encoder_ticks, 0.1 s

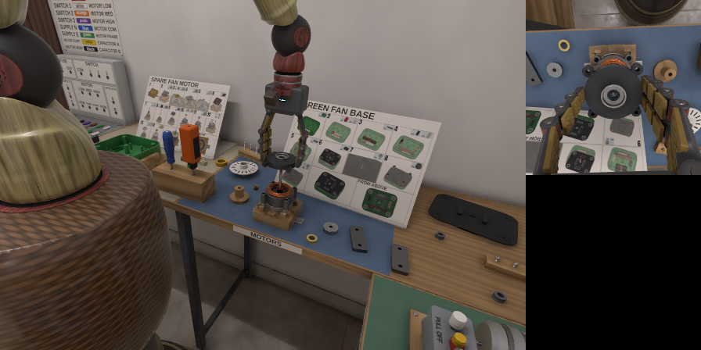R joints 43 5 38 101 1 36 -38, 382 -329 186, 0 1 -100, 11 99 1, 78. Torso joints 287. Base. Camera -242 -489 484, 83 28 -48, 33 -94 3
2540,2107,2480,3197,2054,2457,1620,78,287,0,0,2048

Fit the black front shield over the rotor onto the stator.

2541,2110,2483,3197,2054,2449,1619,69,287,0,0,2048
